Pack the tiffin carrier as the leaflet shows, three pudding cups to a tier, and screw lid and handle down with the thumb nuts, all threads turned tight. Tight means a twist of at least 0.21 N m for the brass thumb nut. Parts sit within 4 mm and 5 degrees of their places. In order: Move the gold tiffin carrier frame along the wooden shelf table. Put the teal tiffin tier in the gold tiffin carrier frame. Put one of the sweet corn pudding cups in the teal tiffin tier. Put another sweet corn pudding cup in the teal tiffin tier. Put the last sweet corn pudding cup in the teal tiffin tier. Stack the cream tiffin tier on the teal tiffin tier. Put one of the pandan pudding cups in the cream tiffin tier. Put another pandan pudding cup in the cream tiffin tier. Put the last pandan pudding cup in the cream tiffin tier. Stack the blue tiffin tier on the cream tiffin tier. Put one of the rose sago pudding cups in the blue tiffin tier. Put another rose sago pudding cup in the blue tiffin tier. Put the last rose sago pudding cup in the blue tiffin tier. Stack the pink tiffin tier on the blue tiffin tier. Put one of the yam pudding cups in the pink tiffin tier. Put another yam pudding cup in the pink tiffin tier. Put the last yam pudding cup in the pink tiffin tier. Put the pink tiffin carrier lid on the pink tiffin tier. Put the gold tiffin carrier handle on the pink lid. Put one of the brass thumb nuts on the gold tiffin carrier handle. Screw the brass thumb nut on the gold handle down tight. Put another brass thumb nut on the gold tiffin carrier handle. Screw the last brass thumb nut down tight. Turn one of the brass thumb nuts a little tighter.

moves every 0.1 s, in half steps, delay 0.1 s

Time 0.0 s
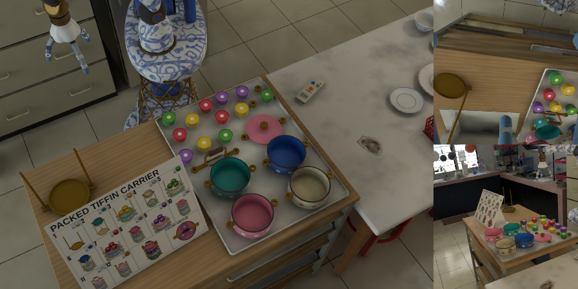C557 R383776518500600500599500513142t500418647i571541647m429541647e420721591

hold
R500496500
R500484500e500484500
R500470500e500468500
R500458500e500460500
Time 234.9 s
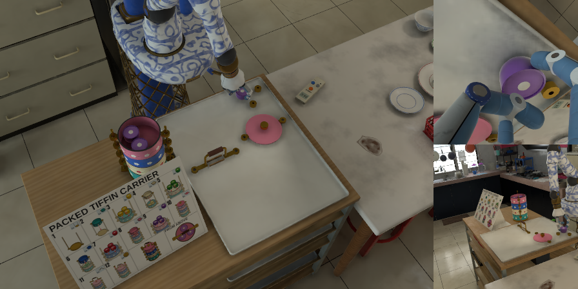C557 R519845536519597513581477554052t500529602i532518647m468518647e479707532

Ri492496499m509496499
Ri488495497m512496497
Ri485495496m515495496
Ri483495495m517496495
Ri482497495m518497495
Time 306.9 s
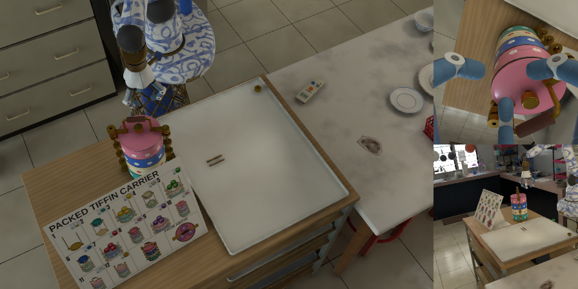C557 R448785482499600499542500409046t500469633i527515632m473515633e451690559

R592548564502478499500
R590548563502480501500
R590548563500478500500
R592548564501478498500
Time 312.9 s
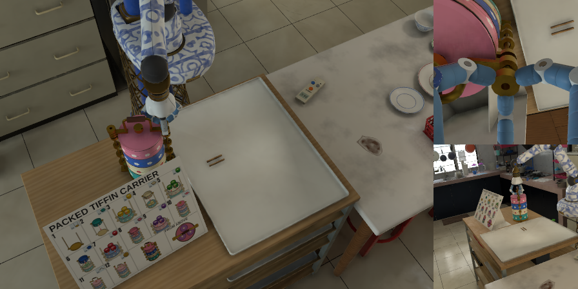C557 R460792459500600500594500467022t500480631i517509631m484509631e454699535

R500514500500506500500
R500508500500546500500t500504498i493497496m506498497
R501506498501588498500i492496495m507497496
R500504500501606498500t500505499i491495495m507496496
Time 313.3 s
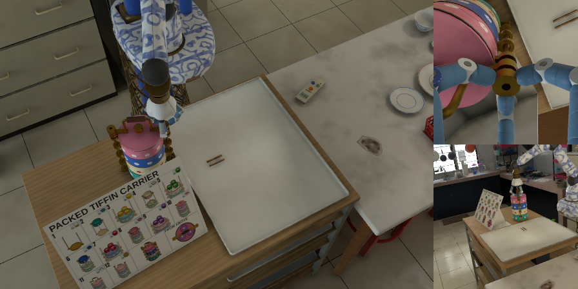C557 R460793459500600500578500438022t500480630i517509631m485509631e455699534

R500504500500610500500
R500504500500612500500
R500504500501604498500
R501504498501564498500
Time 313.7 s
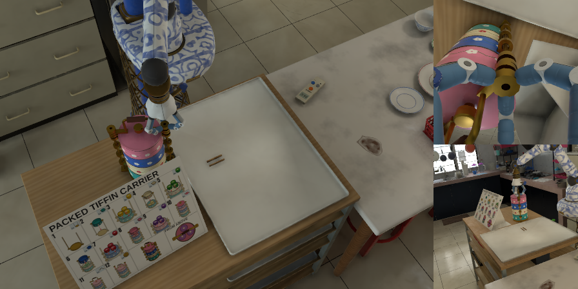C557 R460793459500600500509500400022t500480631i517509631m485509631e459699535

R502504499500524500500
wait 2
Rt500504498i493497496m506498497
Rt500501499i498499499m502499499
Rt500499500i501500500m499500500
Rt500499500i501501500m499501500
Rt500498500i502501500m499501500
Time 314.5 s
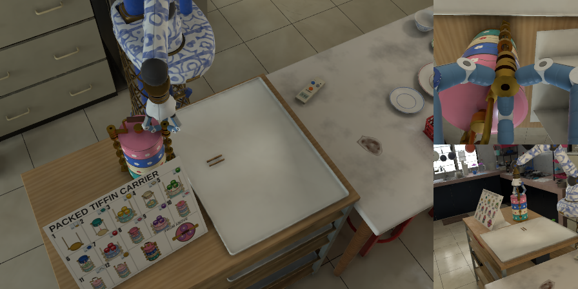C557 R460794459500600500498500400024t500479631i517509631m483509631e459699535

Rt500498500i502501500m499501500
Rm499501500
R500500500t500499500m499501500
R500498500500492500500
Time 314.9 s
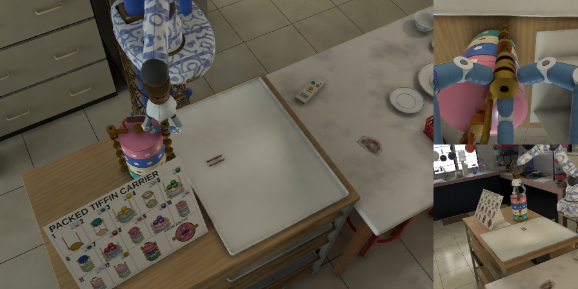C557 R460794459500600500498500400028t500477631i519511631m482510631e459699534

R500492500500452500500
R499486502499410502500
R501484502499392502500t500500501m499501501
R500486500500388500500i501501501m498501501
